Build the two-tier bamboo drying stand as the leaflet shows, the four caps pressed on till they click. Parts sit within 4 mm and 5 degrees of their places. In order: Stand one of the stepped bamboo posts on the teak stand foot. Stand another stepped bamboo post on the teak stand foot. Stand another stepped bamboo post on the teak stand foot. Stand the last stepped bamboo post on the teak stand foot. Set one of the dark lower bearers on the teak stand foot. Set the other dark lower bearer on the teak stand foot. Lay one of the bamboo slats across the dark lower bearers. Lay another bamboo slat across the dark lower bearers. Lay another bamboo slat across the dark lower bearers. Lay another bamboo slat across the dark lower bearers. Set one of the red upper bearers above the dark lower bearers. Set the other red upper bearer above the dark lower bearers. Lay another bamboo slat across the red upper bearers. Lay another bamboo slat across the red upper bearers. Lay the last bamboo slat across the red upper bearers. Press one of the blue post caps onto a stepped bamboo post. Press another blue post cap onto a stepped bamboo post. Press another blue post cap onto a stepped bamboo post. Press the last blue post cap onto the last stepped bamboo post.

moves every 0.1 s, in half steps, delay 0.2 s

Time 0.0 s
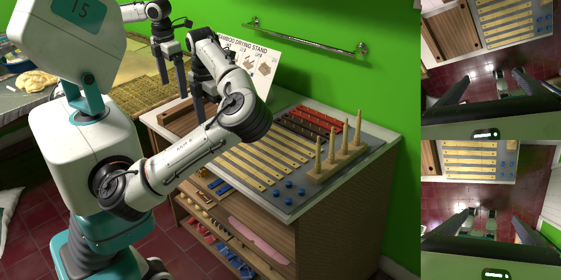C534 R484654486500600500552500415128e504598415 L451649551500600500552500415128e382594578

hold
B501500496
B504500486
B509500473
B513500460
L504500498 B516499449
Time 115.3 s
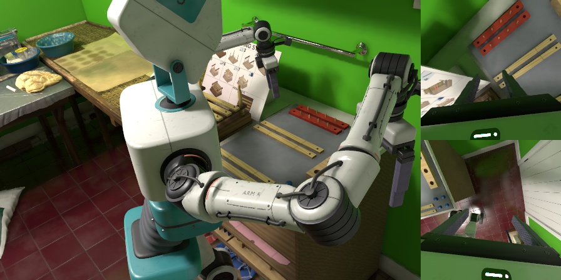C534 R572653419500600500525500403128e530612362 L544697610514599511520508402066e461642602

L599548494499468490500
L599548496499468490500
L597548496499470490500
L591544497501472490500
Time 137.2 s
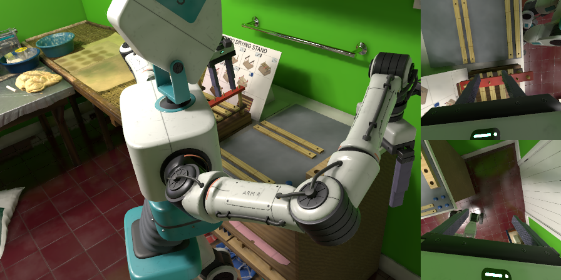C534 R572653419500600500525500403128e530612363 L496683594508599490424500436063e419632600

L576560465
L576560465500502498500
L574560465
L574560465
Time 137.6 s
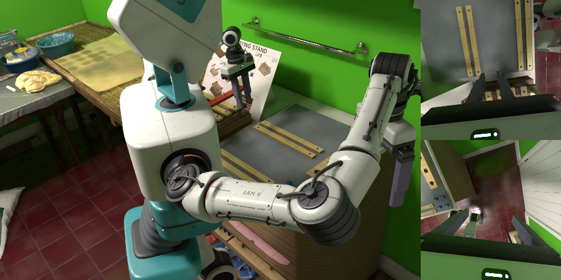C534 R572653419500600500525500403128e530612363 L512696586508599489423500437034e435640604

L576560465500502498500e575532497
L574560465
L567554469
L557548473
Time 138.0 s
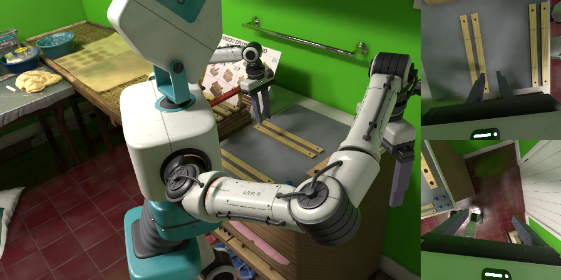C534 R572653419500600500525500403128e530612362 L529709578508599489422499438034e453648603

L542534482
L525520488
L511508495500502500500
hold
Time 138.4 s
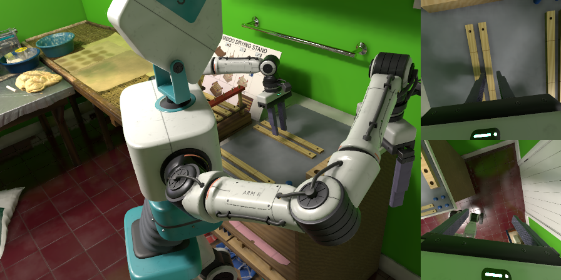C534 R572653419500600500525500403128e530612362 L540719573508599489422500438034e462653600

hold
hold
hold
hold
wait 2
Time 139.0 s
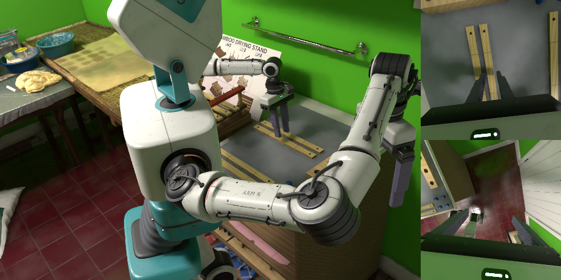C534 R572653419500600500524500403128e530612362 L541719572508599489421500439034e463653600

L500516502500498498500
L500532502
L500538500
L502534500
L500520500
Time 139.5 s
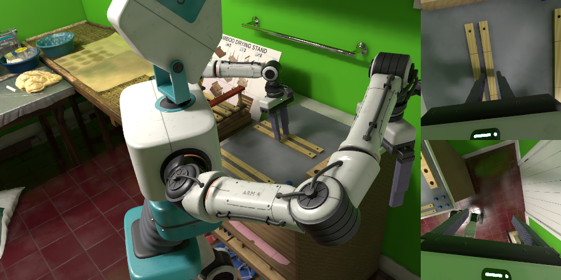C534 R572653419500600500525500403128e530612362 L541725572509599489422500438034e462655600

hold
L500500500
L500500500500500500466
hold
hold
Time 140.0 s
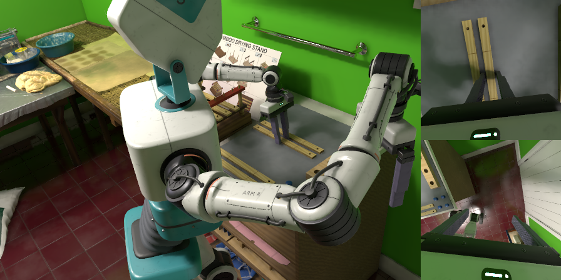C534 R572653419500600500525500403128e530612362 L541727572509599489422500438034e462656600

hold
L500500500
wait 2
L500488500
L500472500
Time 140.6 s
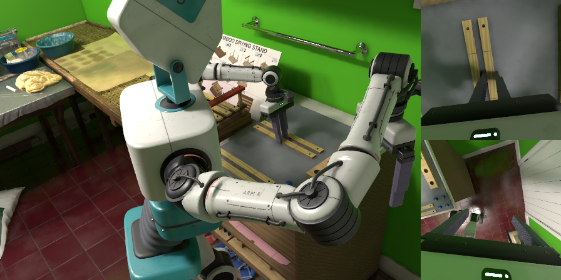C534 R572653419500600500525500403128e530612362 L541727572509599489422500438023e462656600

L500448502
L496428502
L491410507
L485402511502500502500
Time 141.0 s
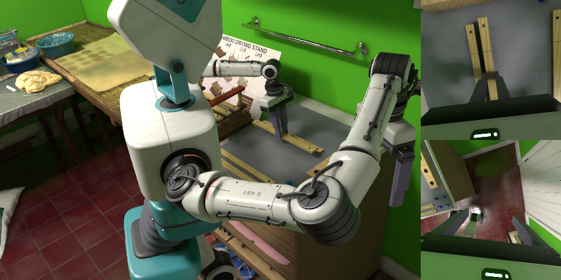C534 R572653419500600500525500403128e530612362 L540717573509599489422501438023e462653600

L476400516
L472402519e489462507
L467406527502500502500
L460412534
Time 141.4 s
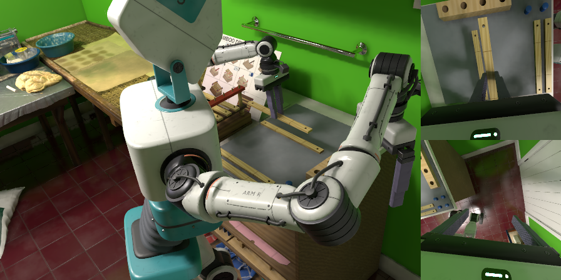C534 R572654419500600500524500403128e530612362 L536695576509599490422501438023e459645602

L451428543500498502500
L445448553
L435468564
L429480569
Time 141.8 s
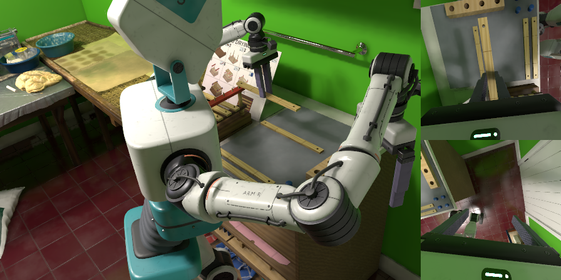C534 R572653419500600500525500403128e530613363 L525679585508599491422500437023e451640604

L426490573
L426496573500498500500
L426498573
L426498573
